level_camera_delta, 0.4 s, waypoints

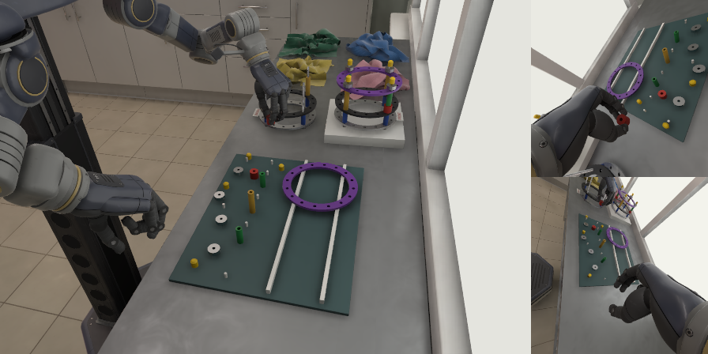R -214 423 411, 0 100 0, 75 0 66, 33, tips 14 23 125, 24 71 125, 6 71 126, -10 40 66, -21 39 59. L -9 516 913, 0 100 0, -65 0 76, 13, tips 14 -31 125, 24 -59 126, 6 -59 125, -9 -41 58, -21 -40 52. Base. Camera 641, -3 62 79, 100 4 0

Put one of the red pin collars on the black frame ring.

R500500500500500500499t500500500m500501500r500501499l500500500 L537473554501465500487t502486496i498510497m500504498r499499499l500499499 B500500500
